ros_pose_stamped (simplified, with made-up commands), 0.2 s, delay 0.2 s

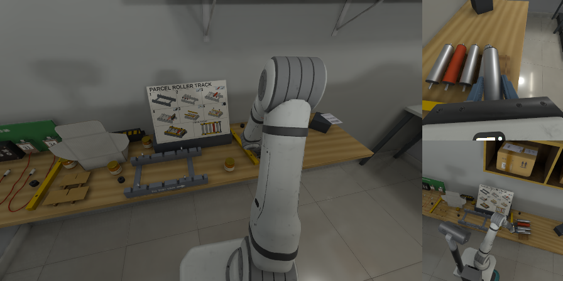R 522 -252 104, 28 -70 -66, -93 -38 0, 36. Base. Head -9 43. Camera 6 137 692, 73 -12 -68, -16 -99 0
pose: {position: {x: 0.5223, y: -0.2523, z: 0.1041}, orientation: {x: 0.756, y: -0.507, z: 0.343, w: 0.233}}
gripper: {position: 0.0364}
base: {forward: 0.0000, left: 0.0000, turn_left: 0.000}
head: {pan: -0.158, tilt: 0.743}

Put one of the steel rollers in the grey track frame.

pose: {position: {x: 0.5273, y: -0.1499, z: 0.1188}, orientation: {x: 0.801, y: -0.435, z: 0.363, w: 0.196}}
gripper: {position: 0.0000}
